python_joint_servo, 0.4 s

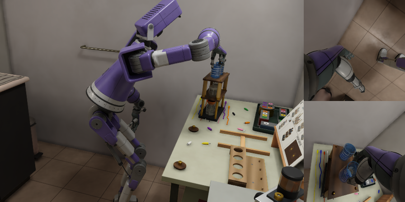R joints 136 21 -89 93 82 -69 44, 548 57 1104, 0 -1 -100, 84 54 0, 52, tips 15 10 124, 24 77 125, 6 77 125, -10 43 56. L joints -5 24 14 64 43 -59 19, 17 365 485, -53 -61 -59, -30 -52 80, 96, tips 15 12 123, 21 -106 124, 4 -106 125, -13 -107 122. Torso joints 405. Base. Camera 71 -1608 1512, 5 93 -37, 100 -3 5
right.servo_j([2.374, 0.361, -1.557, 1.619, 1.431, -1.199, 0.760])
right.gripper.move(0.052)
right.move_thumb(0.015, 0.010, 0.124)
right.move_index(0.024, 0.077, 0.125)
right.move_middle(0.006, 0.077, 0.125)
right.move_ring(-0.010, 0.043, 0.056)
left.servo_j([-0.081, 0.411, 0.239, 1.113, 0.755, -1.034, 0.340])
left.gripper.move(0.096)
left.move_thumb(0.015, 0.012, 0.123)
left.move_index(0.021, -0.106, 0.124)
left.move_middle(0.004, -0.106, 0.125)
left.move_ring(-0.013, -0.107, 0.122)
torso.move(0.405)
base.move(0.000, 0.000, 0.000)

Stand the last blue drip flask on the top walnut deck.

right.servo_j([2.362, 0.365, -1.562, 1.629, 1.416, -1.190, 0.767])
right.gripper.move(0.037)
right.move_thumb(0.016, 0.028, 0.122)
right.move_index(0.023, 0.068, 0.124)
right.move_middle(0.006, 0.069, 0.123)
right.move_ring(-0.010, 0.042, 0.056)
